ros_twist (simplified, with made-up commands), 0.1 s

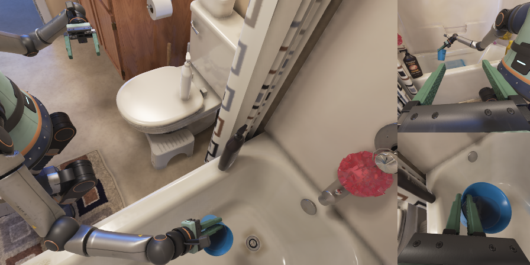R 496 -648 209, 85 -6 -52, -33 -83 -44, 10. L 370 64 378, -22 -97 -7, -98 22 2, 80. Camera 273 -712 998, 37 40 -84, 84 -54 12

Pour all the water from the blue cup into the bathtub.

right_twist: {linear: {x: 0.002, y: -0.001, z: -0.018}, angular: {x: 0.54, y: -0.27, z: -0.10}}
right_gripper: {position: 0.000}
left_twist: {linear: {x: 0.000, y: 0.000, z: 0.000}, angular: {x: 0.00, y: 0.00, z: 0.00}}
left_gripper: {position: 0.080}
